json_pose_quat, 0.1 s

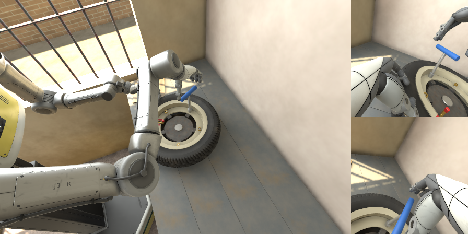R 687 65 226, 0 -1 -100, 87 49 0, 104, tips 8 -14 131, 24 113 135, 6 117 133, -12 117 129. L 547 166 107, 27 -76 -59, -94 -34 0, 18, tips 16 -26 122, 18 -75 123, 7 -47 80, -11 -44 71. Base. Camera 481 -449 768, 15 58 -80, 91 -40 -12
{"right": {"position": [0.687, 0.065, 0.226], "rotation": [0.003, 0.506, 0.863, -0.001], "gripper": 0.104, "thumb": [0.008, -0.014, 0.131], "index": [0.024, 0.113, 0.135], "middle": [0.006, 0.117, 0.133], "ring": [-0.012, 0.117, 0.129]}, "left": {"position": [0.547, 0.166, 0.107], "rotation": [0.263, 0.728, -0.512, 0.371], "gripper": 0.018, "thumb": [0.016, -0.026, 0.122], "index": [0.018, -0.075, 0.123], "middle": [0.007, -0.047, 0.080], "ring": [-0.011, -0.044, 0.071]}, "base": [0.000, 0.000, 0.000]}

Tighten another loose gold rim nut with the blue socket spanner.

{"right": {"position": [0.687, 0.066, 0.215], "rotation": [0.002, 0.536, 0.844, -0.002], "index": [0.025, 0.118, 0.132], "middle": [0.007, 0.117, 0.133]}, "left": {"position": [0.547, 0.165, 0.102], "rotation": [0.260, 0.728, -0.515, 0.370], "gripper": 0.021, "thumb": [0.016, -0.023, 0.123], "ring": [-0.011, -0.044, 0.070]}}
